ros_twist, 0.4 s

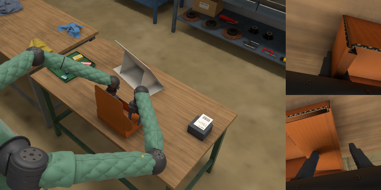R 791 -150 876, -31 2 -95, -7 -100 0, 70. L 811 99 805, -31 2 -95, -7 -100 0, 9. Base. Camera -77 -874 2251, 56 42 -71, 61 -79 1

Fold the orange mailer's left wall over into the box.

right_twist: {linear: {x: 0.001, y: 0.007, z: -0.094}, angular: {x: 0.00, y: -0.01, z: -0.01}}
right_gripper: {position: 0.043}
left_twist: {linear: {x: 0.001, y: 0.001, z: -0.001}, angular: {x: 0.00, y: 0.00, z: 0.00}}
left_gripper: {position: 0.001}
cmd_vel: {linear: {x: 0.000, y: 0.000}, angular: {z: 0.000}}
